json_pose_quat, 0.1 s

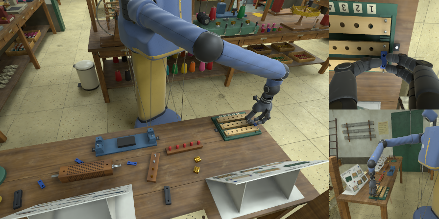R 828 131 49, 1 0 -100, 42 91 0, 8, tips 0 -17 159, 15 14 160, -15 14 160. Base. Camera 1098 -800 880, -57 45 -68, 60 80 2
{"arm": {"position": [0.828, 0.131, 0.049], "rotation": [0.006, 0.215, 0.977, 0.001], "gripper": 0.008, "thumb": [0.000, -0.017, 0.159], "index": [0.015, 0.014, 0.160], "middle": [-0.015, 0.014, 0.160]}, "base": [0.000, 0.000, 0.000]}

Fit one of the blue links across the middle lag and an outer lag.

{"arm": {"position": [0.828, 0.131, 0.044], "rotation": [0.007, 0.214, 0.977, 0.001], "gripper": 0.000, "thumb": [0.000, -0.012, 0.156], "index": [0.015, 0.009, 0.157], "middle": [-0.015, 0.011, 0.159]}}
